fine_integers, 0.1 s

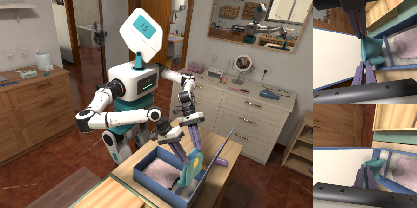R 611 -320 267, 63 10 -77, -77 5 -63, 7. L 619 -205 270, 58 -37 -73, -77 5 -63, 7. Base. Camera 839 -940 924, -47 73 -50, 82 58 6
61119,-31994,26693,-17742,17920,-5346,699,61924,-20491,26978,-17448,21004,-10255,722,0,0,0

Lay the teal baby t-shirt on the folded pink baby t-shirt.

61585,-32599,25183,-17721,17753,-5370,344,62205,-20996,25466,-17461,20783,-10367,412,-21,2,0
